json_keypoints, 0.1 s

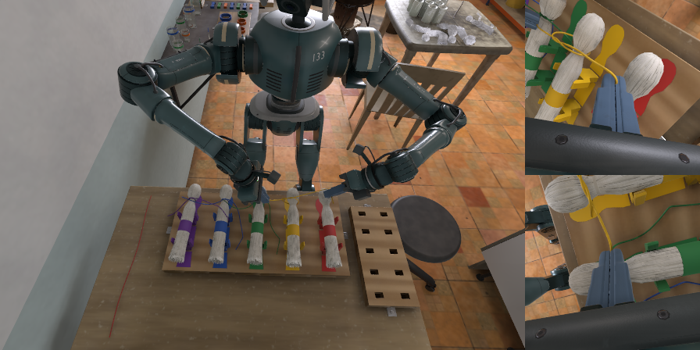R 463 -81 97, -1 41 -91, 100 -6 -3, 0. L 446 108 109, -5 -66 -75, -29 72 -62, 0. Base. Camera 838 -95 771, -56 1 -83, -2 100 2
{"right": {"points": [464.0, -130.9, 206.7, 453.4, -80.8, 97.7, 473.3, -82.0, 97.0]}, "left": {"points": [452.0, 187.8, 198.4, 443.0, 115.4, 102.6, 448.9, 100.9, 115.0]}, "base": [0.0, 0.0, 0.000]}

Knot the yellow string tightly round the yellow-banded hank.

{"right": {"points": [460.3, -158.8, 206.1, 449.6, -115.6, 94.2, 469.5, -116.8, 93.6]}, "left": {"points": [464.7, 198.4, 196.7, 456.0, 138.6, 92.6, 461.6, 122.6, 103.2]}}
